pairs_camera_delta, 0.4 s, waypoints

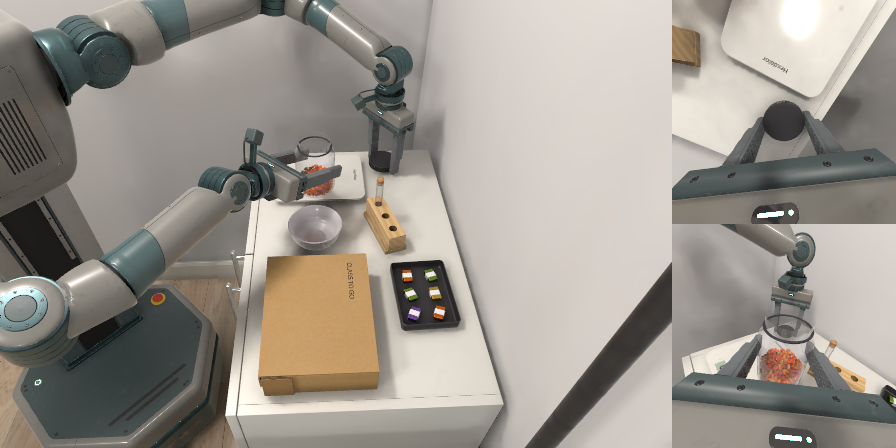R -35 -130 999, 60 -27 75, 77 46 -45, 80. L 122 -162 1204, 0 70 71, -61 -56 55, 70. Camera 765, 0 -70 -71

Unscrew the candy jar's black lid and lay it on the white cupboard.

R: position x=+0 y=+0 z=+0 rotation rx=+0.0 ry=+0.1 rz=-0.1 grip=-10 | L: position x=+0 y=+5 z=+4 rotation rx=+0.0 ry=+0.2 rz=-0.3 grip=+22
